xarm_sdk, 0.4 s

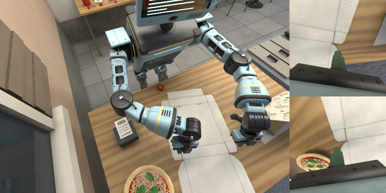R 646 -154 108, 20 -18 -96, 28 95 -12, 0. L 733 146 111, 28 6 -96, 26 96 13, 0. Base. Camera 691 -329 835, -49 16 -86, 37 93 -4
right.set_servo_cartesian([646.1, -153.5, 108.3, -172.6, 13.9, 165.6])
right.set_gripper_position(0)
left.set_servo_cartesian([732.7, 145.8, 111.3, 172.2, 14.4, 162.6])
left.set_gripper_position(0)
base.move(0.0, 0.0, 0.0)

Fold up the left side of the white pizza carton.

right.set_servo_cartesian([647.7, -151.9, 91.0, -172.6, 13.9, 165.6])
right.set_gripper_position(2)
left.set_servo_cartesian([732.5, 148.9, 94.0, 172.2, 14.4, 162.6])
base.move(0.4, 0.1, 0.0)
